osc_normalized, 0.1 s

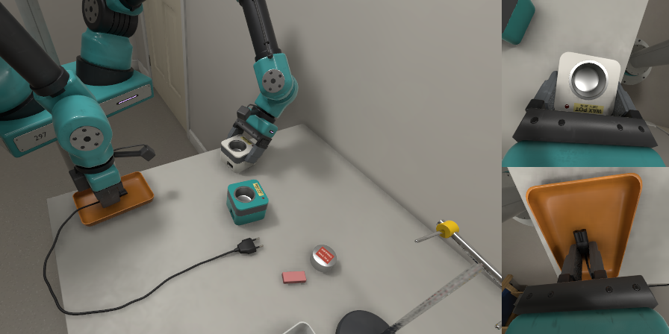R 500 -192 17, 0 0 -100, 97 -25 0, 16. L 639 118 40, -15 -57 -81, -97 25 0, 75. Camera 949 -379 524, -35 64 -68, 81 57 11

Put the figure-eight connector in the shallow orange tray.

[0.000, 0.000, 0.000, 0.000, 0.000, 0.000, 1.00, 0.000, 0.000, 0.000, 0.000, 0.000, 0.000, -0.38]
